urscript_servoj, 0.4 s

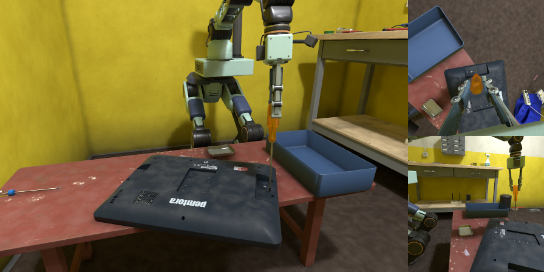R joints 6 66 -1 39 1 66 105, 757 -74 270, 15 -2 -99, 92 -36 14, 32. Torso joints 122. Camera 1342 -415 443, -91 22 -36, 24 97 -1
servoj([0.0963, 1.1597, -0.0138, 0.6871, 0.0132, 1.1476, 1.8334])
rq_move(196)
set_torso([0.122])

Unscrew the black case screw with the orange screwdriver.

servoj([0.0632, 1.1964, -0.1418, 0.6159, 0.1394, 1.1849, 2.5652])
rq_move(255)
